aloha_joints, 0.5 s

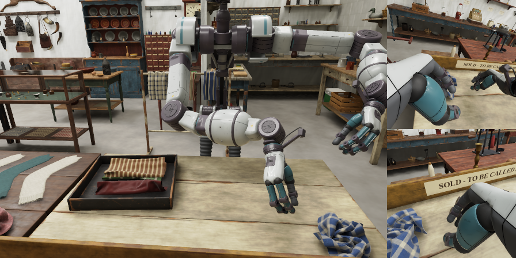R joints 62 2 -66 77 2 -74 111, 796 233 884, 30 44 -85, 83 -56 -1, 24, tips 21 38 152, 30 82 154, 6 81 154. L joints 81 86 -87 104 126 -22 7, 630 423 1023, 7 -70 -71, -100 -9 0, 29, tips 21 -33 153, 30 -83 154, 6 -83 155. Torso joints 533. Base. Camera 1499 11 1402, -93 -11 -36, -11 99 -2
[1.410, 1.501, -1.518, 1.820, 2.204, -0.384, 0.114, 0.25, 0.021, -0.033, 0.153, 0.030, -0.083, 0.154, 0.006, -0.083, 0.155, 1.090, 0.034, -1.152, 1.336, 0.031, -1.294, 1.943, 0.20, 0.021, 0.038, 0.152, 0.030, 0.082, 0.154, 0.006, 0.081, 0.154, 0.533, 0.000, 0.000, 0.000]

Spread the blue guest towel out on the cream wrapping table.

[1.409, 1.500, -1.518, 1.819, 2.208, -0.383, 0.111, 0.25, 0.021, -0.032, 0.153, 0.030, -0.083, 0.154, 0.006, -0.083, 0.154, 1.165, -0.082, -1.280, 1.111, 0.047, -1.331, 2.142, 0.22, 0.021, 0.035, 0.153, 0.030, 0.081, 0.155, 0.006, 0.081, 0.154, 0.534, 0.000, 0.000, 0.000]
